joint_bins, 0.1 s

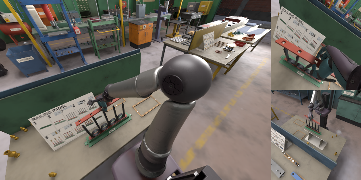R joints 57 12 69 125 -2 18 1, 448 105 301, -9 16 -98, 98 20 -6, 11, tips 19 27 107, 17 66 108, 5 40 64, -10 43 56, -22 42 51. Torso joints 727. Base. Head -31 45. Camera 12 112 855, 61 -37 -71, -52 -86 0

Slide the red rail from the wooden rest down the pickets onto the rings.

126 128 126 129 127 127 129 0 128 128 128 128 128 128 128 128 128 128 128 128 128 128 128 128 128 128 128 128 128
